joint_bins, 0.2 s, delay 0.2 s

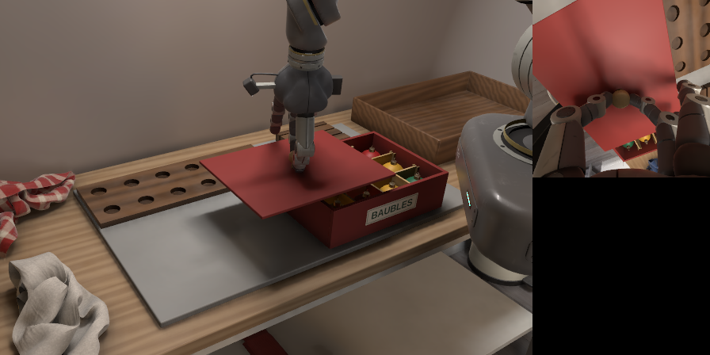R joints -16 31 -49 132 33 34 0, 412 -210 159, 3 -9 -100, 29 -95 10, 24, tips 0 -26 175, 30 100 175, 0 21 178, -30 107 171. Torso joints 817. Base. Camera 308 712 628, 15 -86 -49, -98 -19 3

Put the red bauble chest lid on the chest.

145 123 129 133 128 123 112 15 128 128 128 128 128 128 128 128 128 128 128 128 128 128 128 128
